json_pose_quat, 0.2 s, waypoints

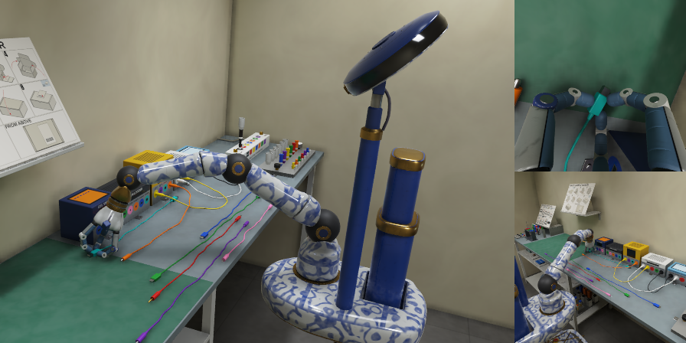R 678 351 806, 26 37 -89, 97 -13 22, 22, tips 0 -18 133, 16 10 135, -16 11 134. Base. Camera -179 1466 1573, 29 -90 -33, -94 -33 8
{"arm": {"position": [0.678, 0.351, 0.806], "rotation": [0.050, -0.717, -0.658, -0.225], "gripper": 0.022, "thumb": [0.000, -0.018, 0.133], "index": [0.016, 0.010, 0.135], "middle": [-0.016, 0.011, 0.134]}, "base": [0.000, 0.000, 0.000]}

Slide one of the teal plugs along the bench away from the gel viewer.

{"arm": {"position": [0.677, 0.354, 0.804], "rotation": [0.049, -0.717, -0.658, -0.224], "gripper": 0.020, "thumb": [0.000, -0.020, 0.131], "index": [0.015, 0.009, 0.130], "middle": [-0.015, 0.008, 0.131]}}
